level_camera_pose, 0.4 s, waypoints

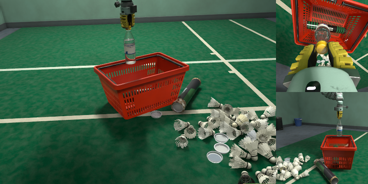R -63 274 1324, 1 100 0, 63 -1 78, 24. Camera 783, -1 46 89, 100 3 0
R484569581501600500563499578024

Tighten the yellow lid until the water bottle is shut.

R469577587501600501539499592008
